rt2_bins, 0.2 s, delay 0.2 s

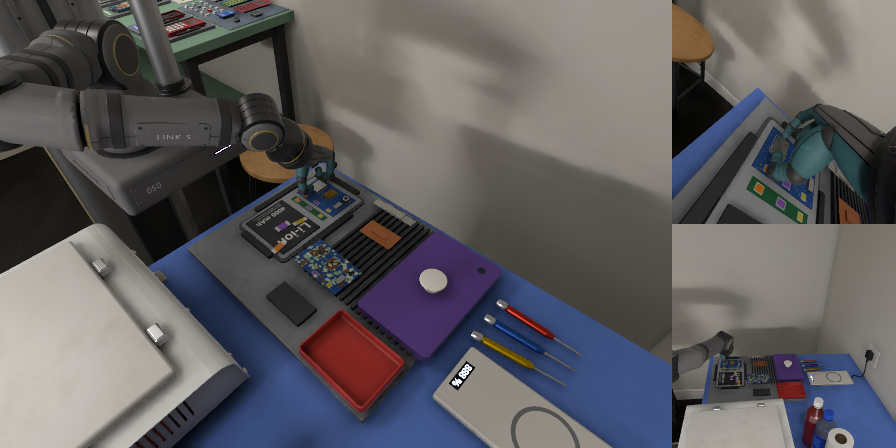R 389 167 16, 0 0 -100, 11 99 0, 12, tips 14 22 91, 16 55 92, 6 38 54. Base. Camera 807 -229 501, -48 51 -71, 75 67 -3

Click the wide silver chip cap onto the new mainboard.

0 128 128 126 128 128 128 255 128 128 128 128 128 128 128 128 128 128 128 128
